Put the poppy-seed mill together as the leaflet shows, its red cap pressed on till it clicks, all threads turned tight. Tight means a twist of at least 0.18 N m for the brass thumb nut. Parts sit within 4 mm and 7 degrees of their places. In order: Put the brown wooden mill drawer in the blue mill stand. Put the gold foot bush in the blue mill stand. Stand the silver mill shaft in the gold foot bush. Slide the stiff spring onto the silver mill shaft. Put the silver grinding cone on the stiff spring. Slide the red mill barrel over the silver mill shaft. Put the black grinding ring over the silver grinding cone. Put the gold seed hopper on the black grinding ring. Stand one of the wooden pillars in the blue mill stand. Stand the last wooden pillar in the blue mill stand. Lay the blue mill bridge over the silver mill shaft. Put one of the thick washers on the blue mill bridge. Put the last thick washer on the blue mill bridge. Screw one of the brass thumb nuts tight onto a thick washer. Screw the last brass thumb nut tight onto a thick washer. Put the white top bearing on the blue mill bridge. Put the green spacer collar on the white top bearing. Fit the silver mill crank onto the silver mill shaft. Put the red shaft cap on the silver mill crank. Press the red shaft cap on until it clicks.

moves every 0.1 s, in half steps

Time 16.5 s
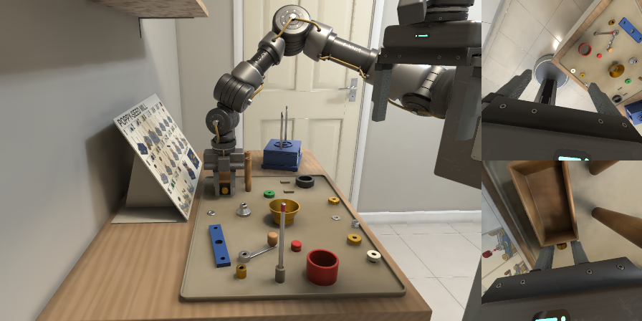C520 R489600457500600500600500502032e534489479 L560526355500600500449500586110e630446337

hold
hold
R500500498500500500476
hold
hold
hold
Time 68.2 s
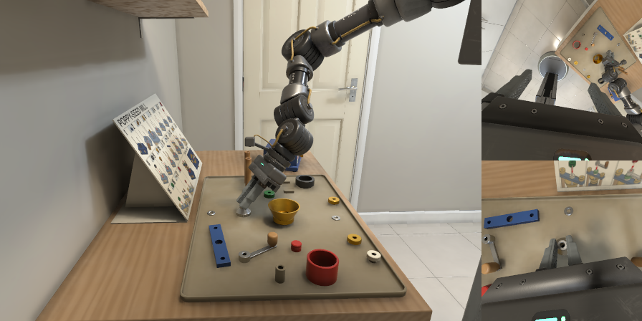C520 R500595431438577482472500596018e547503500 L560463355500600500449500586110e630383337

R505478509500502500500
R511456522500504500500
R521440546500506500500
R532432568500506500500
R538430583500506500500
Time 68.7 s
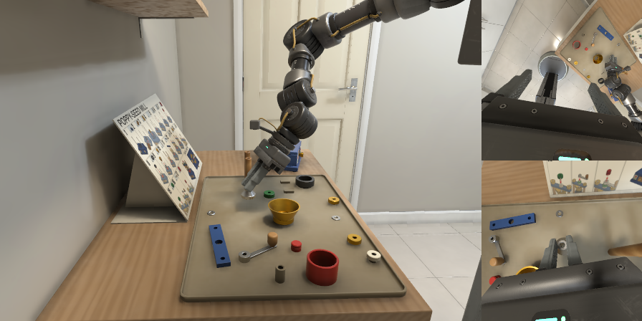C520 R504584440438577485476500597018e550494509 L560463355500600500449500586110e630383337

R540432585500506500500
R541434587500506500500
R541436587500504500500
R541436587500504500500
R541438587500504500500
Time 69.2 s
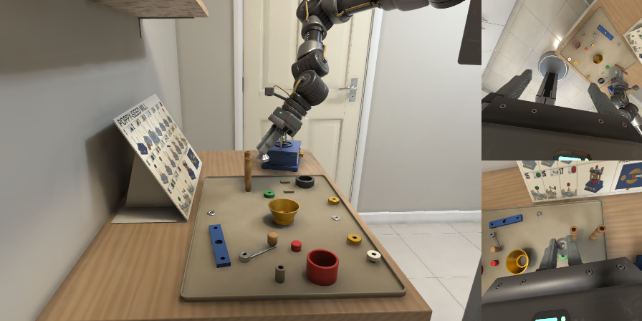C520 R515566463437577487480500598018e563472527 L560463355500600500449500586110e630383337

R543438588500504500500
R541440589500504500500
R543440590500506500500e570406529
R543440590500506502500
R543442590500506502500
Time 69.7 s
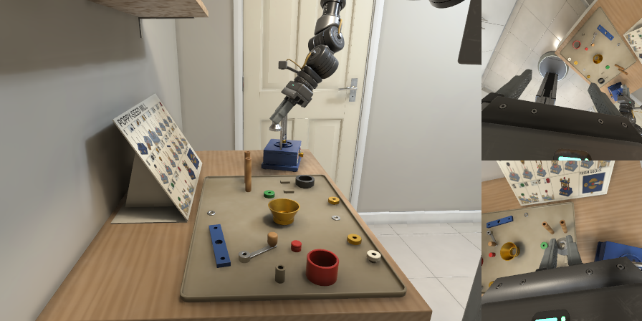C520 R526551487437577490485500599018e580447536 L560463355500600500449500586110e630383337

R545446592500506500500
R545448592500508500500
R544448596500508500500
R546454598502508500500
R546460598502510500500
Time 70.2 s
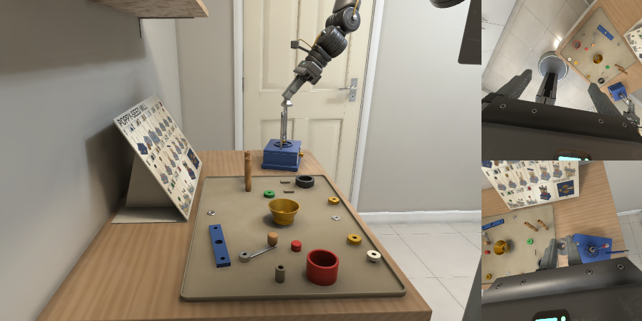C520 R538537511436577494491500600018e598425535 L560463355500600500449500586110e630383337

R544470594500512500500
R538482585500512500500
R523500562500510500500
R510514538500508500500e513514508
R502514516
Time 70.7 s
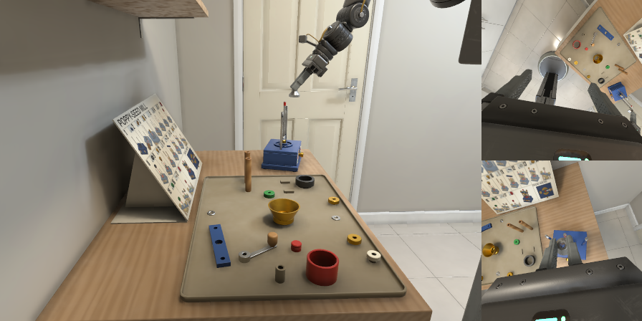C520 R546535530436577500500500600018e607421534 L561463355500600500449500586110e630383337

hold
hold
hold
hold
hold
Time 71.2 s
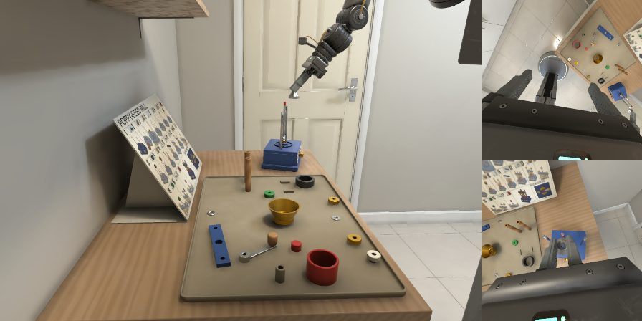C520 R546535531436577500501500600018e608421534 L560463355500600500449500586110e630383337

R492500501
R482502501
R476502500
R474500498
R476500498
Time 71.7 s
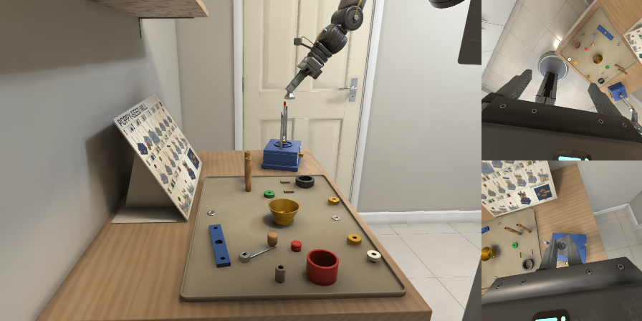C520 R541536531436577500501500600018e605422534 L560463355500600500449500586110e630383337

R482500499
R488502500
R492506499
R496508499
R500510498
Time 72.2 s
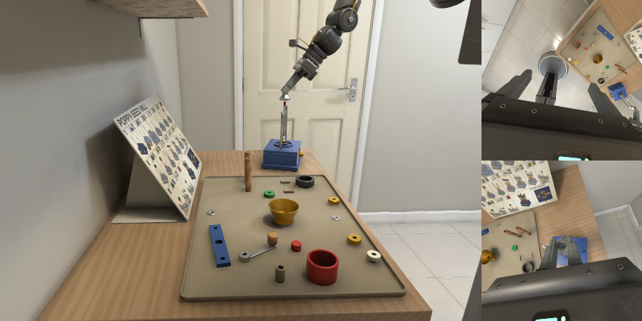C520 R538537531436577500501500600018e602424535 L560463355500600500449500586110e630383337

R500510498
R500510500
R502506500
hold
hold
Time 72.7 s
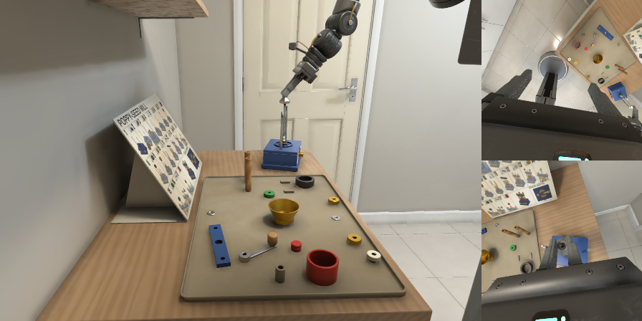C520 R538540531436577500501500600018e601426536 L560463355500600500449500586110e630383337

hold
hold
R500522498
R500546498
R500566498
R500574500
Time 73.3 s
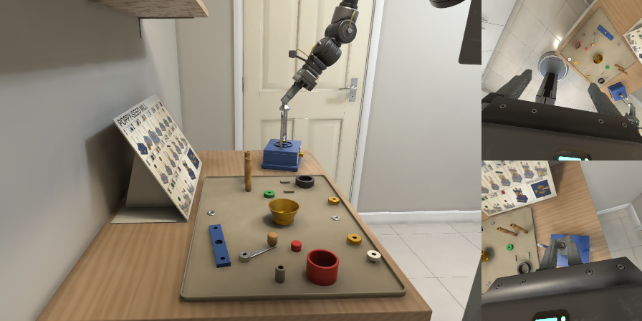C520 R538548531436577500501500600018e598434538 L561463355500600500449500586110e630383337

R500580500
R500580500
R500570498502502500500
R502554498
R502534498
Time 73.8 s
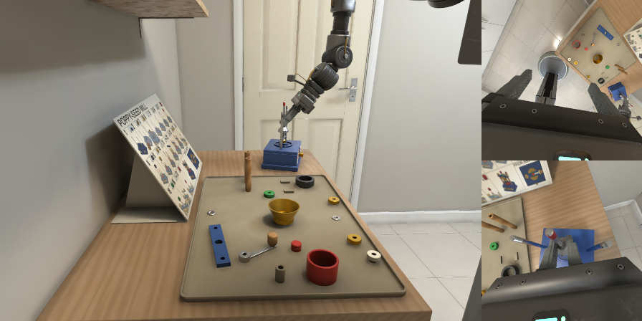C520 R537567531436577501501500600018e586451538 L560463355500600500449500586110e630383337

R502516498e475520492
R502504500
hold
hold
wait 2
R500500498500500500510
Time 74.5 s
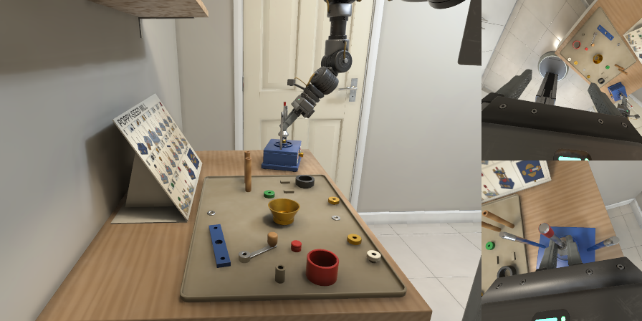C520 R538569531436577501501500600018e582454537 L560463355500600500449500586110e630384337

R500500498500500500508
hold
hold
R510490500
R524472500e504474499
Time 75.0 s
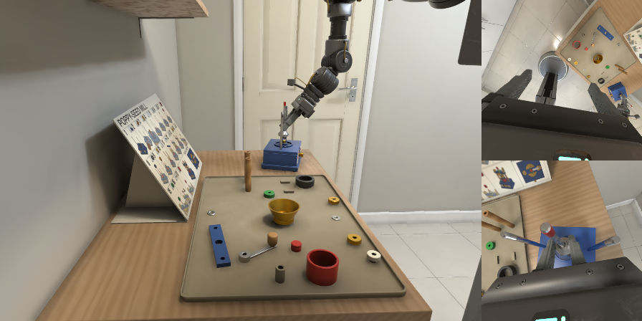C520 R538569531436577501501500600026e583453537 L560463355500600500449500586110e630384337

R535458495500494500500
R537458481500486502500
R531468456499476504506
R524482425500468502500
R513498399498464502515
